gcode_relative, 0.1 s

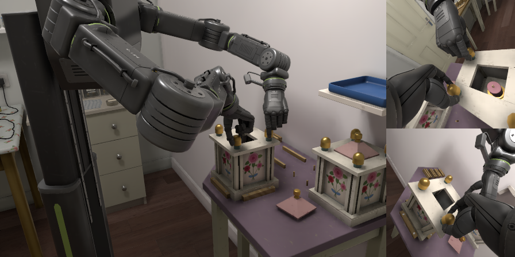R 394 -39 177, -1 -1 -100, 68 73 -2, 12, tips 12 23 104, 14 58 105, 6 36 60, -8 33 53, -18 33 48. L 490 9 177, 0 2 -100, 11 99 2, 12, tips 12 -23 104, 14 -59 105, 6 -37 58, -8 -33 52, -18 -33 47. Base. Camera 352 -877 555, -8 92 -37, 100 6 -6

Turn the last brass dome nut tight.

T1 G91 G1 X-0.4 Y-0.6 Z0.1 A0.3 B-0.1 C10.9 S11.1
T1 M100 (index) 0.0 -1.0 0.0
T2 G91 G1 X-0.5 Y0.1 Z0.5 A0.2 B-0.1 C11.2 S12.6
